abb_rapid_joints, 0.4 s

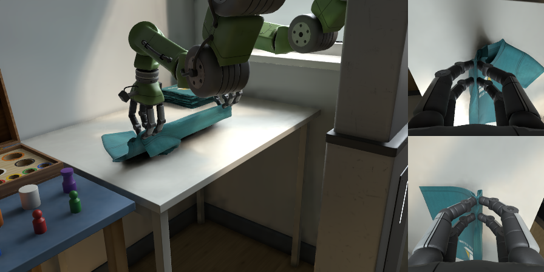R joints 13 -22 52 66 148 107 -47, 465 -278 97, 13 0 -99, -99 0 -13, 1, tips 18 -4 147, 18 12 147, -18 9 147, -18 -8 148. L joints -18 -8 26 84 139 116 -21, 466 85 98, 14 0 -99, 99 0 14, 1, tips 19 7 146, 18 -10 147, -18 -10 147, -18 7 147. Torso joints 830. Base. Camera -290 725 455, 61 -71 -36, -77 -64 -3
T_ROB_R: MoveAbsJ [13.1,-22.1,51.6,66.3,147.9,107.1,-47.0], vmax, fine, tool0;
T_ROB_R: g_MoveTo 0.7;
T_ROB_R: Set_thumb [18.1,-4.3,147.1];
T_ROB_R: Set_index [18.4,12.4,146.9];
T_ROB_R: Set_middle [-18.4,9.5,147.2];
T_ROB_R: Set_ring [-18.4,-7.5,147.8];
T_ROB_L: MoveAbsJ [-17.7,-8.3,26.2,83.8,139.2,115.5,-20.9], vmax, fine, tool0;
T_ROB_L: g_MoveTo 0.6;
T_ROB_L: Set_thumb [18.5,6.5,146.3];
T_ROB_L: Set_index [18.4,-10.1,146.9];
T_ROB_L: Set_middle [-18.4,-9.6,147.2];
T_ROB_L: Set_ring [-18.4,6.8,147.1];
Set_torso [830.4];
Set_base [0.0,0.0,0.0];

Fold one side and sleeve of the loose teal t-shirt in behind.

T_ROB_R: MoveAbsJ [14.5,-27.8,48.7,71.6,152.5,99.0,-44.9], vmax, fine, tool0;
T_ROB_R: g_MoveTo 0.0;
T_ROB_R: Set_thumb [18.2,30.7,121.6];
T_ROB_R: Set_index [18.4,-35.4,110.3];
T_ROB_R: Set_middle [-18.4,-38.8,107.9];
T_ROB_R: Set_ring [-18.4,40.2,107.2];
T_ROB_L: MoveAbsJ [-19.6,-13.3,23.5,88.2,142.3,107.4,-14.7], vmax, fine, tool0;
T_ROB_L: g_MoveTo 0.0;
T_ROB_L: Set_thumb [18.5,-26.7,122.7];
T_ROB_L: Set_index [18.4,37.0,109.2];
T_ROB_L: Set_middle [-18.4,38.0,108.7];
T_ROB_L: Set_ring [-18.4,-39.0,108.5];
